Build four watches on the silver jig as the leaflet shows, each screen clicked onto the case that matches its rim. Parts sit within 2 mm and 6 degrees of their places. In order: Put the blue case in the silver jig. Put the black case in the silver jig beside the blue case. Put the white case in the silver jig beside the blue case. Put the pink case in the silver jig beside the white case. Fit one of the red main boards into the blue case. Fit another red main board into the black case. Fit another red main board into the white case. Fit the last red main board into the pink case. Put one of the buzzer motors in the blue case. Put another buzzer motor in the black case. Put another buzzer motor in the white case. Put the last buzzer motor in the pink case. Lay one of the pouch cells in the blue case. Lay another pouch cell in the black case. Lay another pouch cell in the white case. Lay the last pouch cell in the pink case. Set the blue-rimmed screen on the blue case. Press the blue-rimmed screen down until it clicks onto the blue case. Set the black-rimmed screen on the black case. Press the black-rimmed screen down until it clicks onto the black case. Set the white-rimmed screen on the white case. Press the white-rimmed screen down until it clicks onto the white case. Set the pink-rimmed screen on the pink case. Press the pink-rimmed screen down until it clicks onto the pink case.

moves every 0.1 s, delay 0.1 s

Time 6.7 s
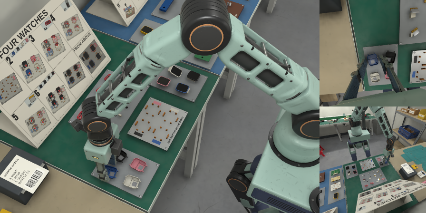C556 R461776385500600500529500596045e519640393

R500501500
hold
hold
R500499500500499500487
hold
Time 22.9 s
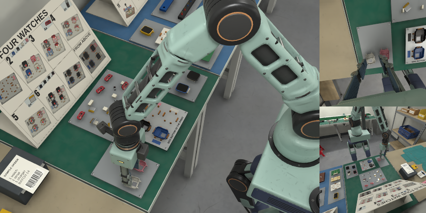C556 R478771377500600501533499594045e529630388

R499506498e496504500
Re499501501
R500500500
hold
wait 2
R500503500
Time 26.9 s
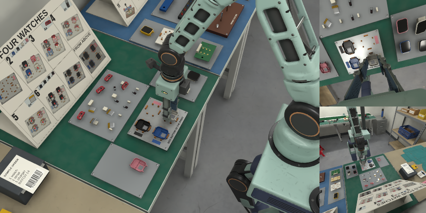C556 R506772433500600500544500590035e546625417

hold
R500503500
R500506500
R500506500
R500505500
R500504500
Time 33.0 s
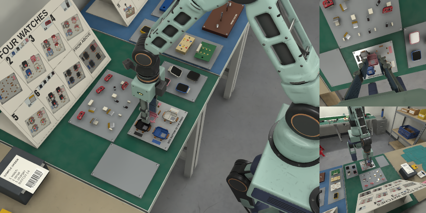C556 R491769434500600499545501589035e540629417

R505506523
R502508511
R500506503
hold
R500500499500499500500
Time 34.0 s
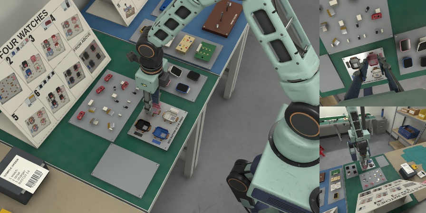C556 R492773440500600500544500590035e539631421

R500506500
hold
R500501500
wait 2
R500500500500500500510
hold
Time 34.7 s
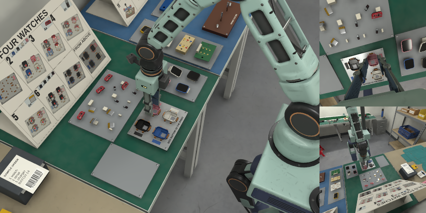C556 R492775440500600500544500590036e538632422

hold
hold
hold
hold
R500494500
R497488500
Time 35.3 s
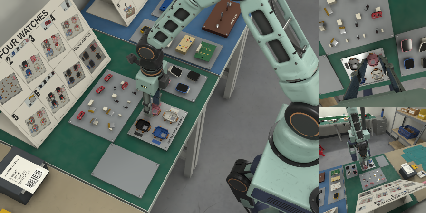C556 R492774440500600500544500590045e539632421

R484486498500499500500
R469489496
R458494496500499500500
R454498496500498500500
R453500495
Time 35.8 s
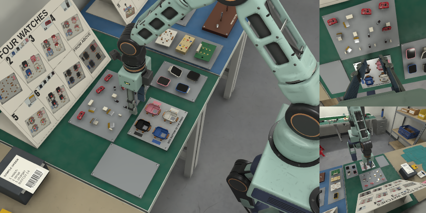C556 R475769439500600500542500591045e533635420

R452500495500498501500
R453500495
R453500495500498501500
R453501495
R453501496500498501500
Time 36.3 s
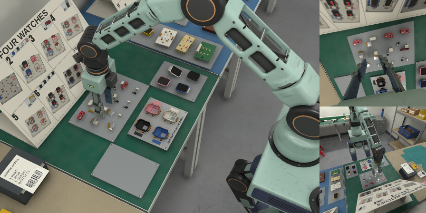C556 R449769436500600499539500592045e519649418

R459502496
R467503497
R478506498
R490508499
R497505500500499501500
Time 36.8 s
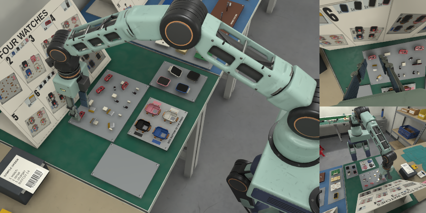C556 R434772434500600499538501593045e511662416

hold
R500500501
hold
hold
hold
R500503500501501500496
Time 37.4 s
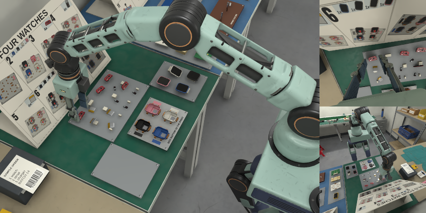C556 R434772434500600499537501593045e511663417

R499506500
R500508499
R500508500
hold
R500502500
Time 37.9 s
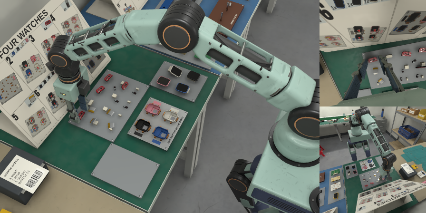C556 R434775434500600500538500593041e510664416

hold
hold
R500500500500500500487
hold
hold
hold
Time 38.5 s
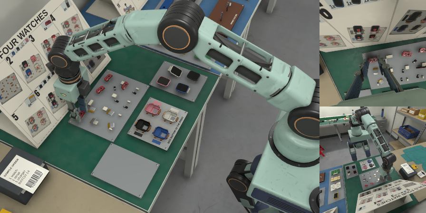C556 R434776434500600500538500593031e510664416

hold
R500500500500500500496
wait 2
R500492500
R503486499
R518484496500501500500
R534488492
R545492489500501500500
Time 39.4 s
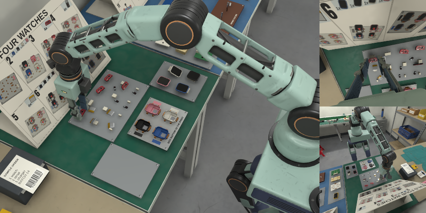C556 R439771433499600500539500592031e515654415

R549496488500502499500
R551499487
R552500487499502499500
R551501487
R552501487499501499500
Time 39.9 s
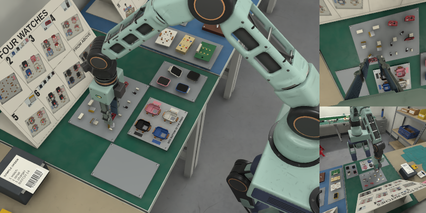C556 R466769427498600500542500591031e529635412

R552501486500501498500
R550501487500502498500
R543502489
R536505492499501499500
R523508495
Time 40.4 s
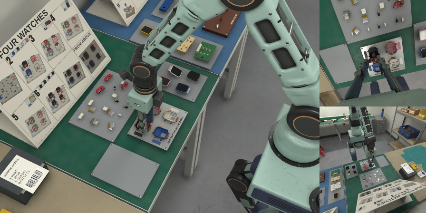C556 R492770420499600500544500590031e540626409

R511509497
R503506499
hold
hold
hold
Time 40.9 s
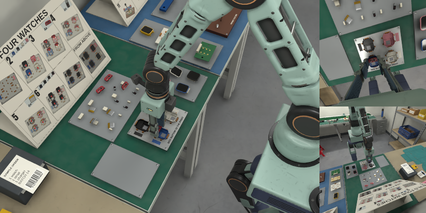C556 R497772419500600500544500590031e539626409

hold
R500501500
R500502500
R500503500
R500503500
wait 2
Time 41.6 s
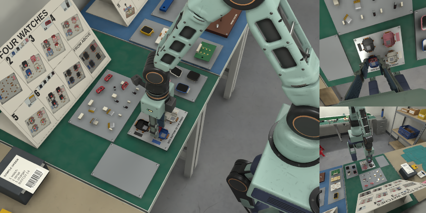C556 R497774419500600500544500590031e538627409

hold
R499500500500500500510
R499500500500500500506
R500500500
hold
hold
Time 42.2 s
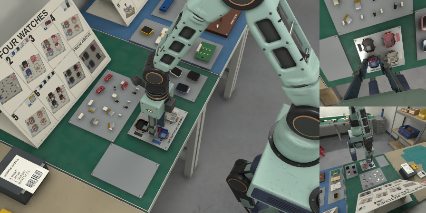C556 R497774419500600500544500590037e538627409

hold
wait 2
R499493500500500500504
R497487503500501500500e509494501
R485488513500503500500e504500506
R473493524500505500500e494508511
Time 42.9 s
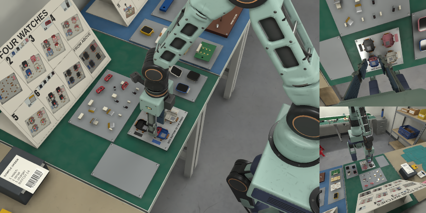C556 R494770421500600500546500589041e540626410

R464497530500505500500e487515514
R461499533500506500500
R461500534500506500500
R461500533501506501500
R460500533501506501500
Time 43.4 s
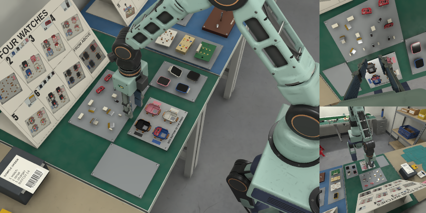C556 R473769439500600500555500583041e531636418

R461500533501506501500
R460501534501506501500
R462501533500506501500
R466502529500505501500
R472504524501504501500
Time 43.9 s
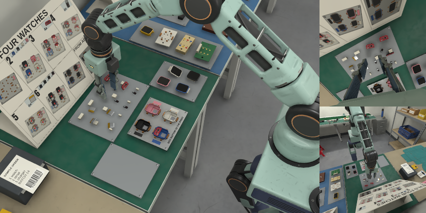C556 R454769455500600499563500577041e522650424

R482507515501503501500
R490508508
R496505503
R499501500501500501500
hold
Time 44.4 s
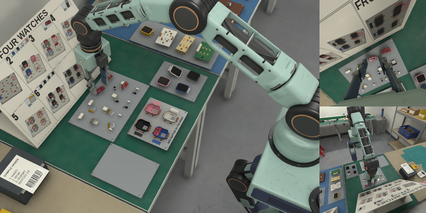C556 R447772460500600500566500575041e517661427

R500500500
hold
hold
R500503500
R500506500500501500500
R500507500
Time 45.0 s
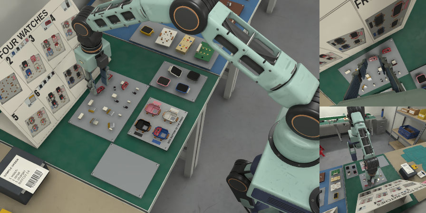C556 R447774460500600500567500575041e517661427

R500506500
R500504500
hold
hold
R500500500500500500487
hold
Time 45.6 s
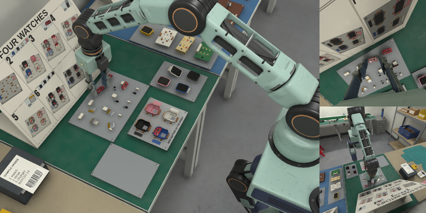C556 R447775460500600500567500574041e517662427

hold
hold
hold
hold
R500493500500500500496
R502487498
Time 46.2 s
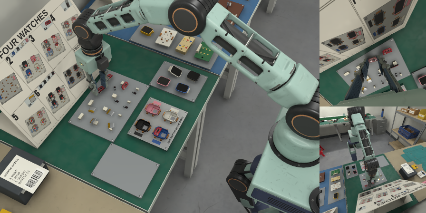C556 R447774460500600500567500574031e517661427

R512485488500497500500
R523488477500494500500
R530492470500493500500
R533497467499493499500
R535499466499492499500
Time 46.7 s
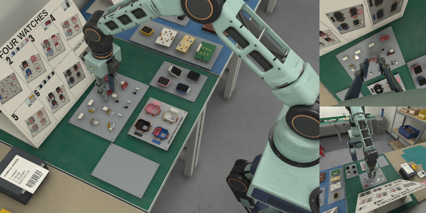C556 R459769448499600501559500581031e525645421

R535500465500492499500
R534500465500493499500
R534502465499493499500
R530503470499493499500
R525504476499494499500
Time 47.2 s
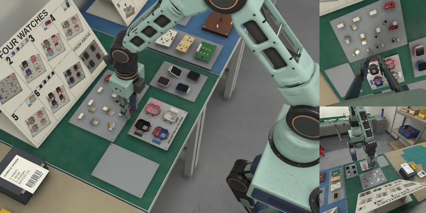C556 R478770430499600500547500588031e533632414

R515507485
R507509493500499499500
R503506498500499499500
hold
R500500500
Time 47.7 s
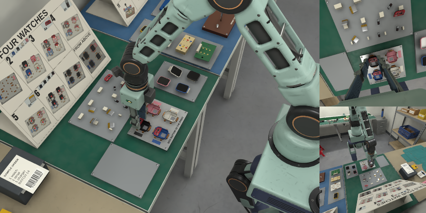C556 R482772426500600500544500590031e533632412

hold
hold
R500502500
R500503500
R500503500
R500503500
